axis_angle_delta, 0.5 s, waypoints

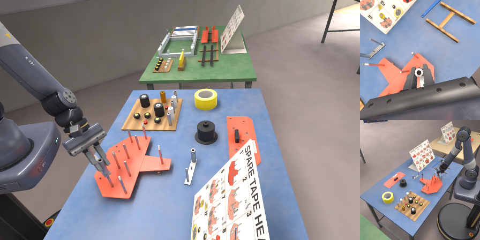R 390 -96 135, 33 -35 -88, -74 -68 0, 18. Base. Camera 625 -569 625, 4 79 -61, 99 -12 -9

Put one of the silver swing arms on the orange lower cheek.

position: 0.0 0.0 -6.2; rotation: 0.25 0.97 0.04 0.1; gripper: 0.0
base: 0.0 0.0 0.0
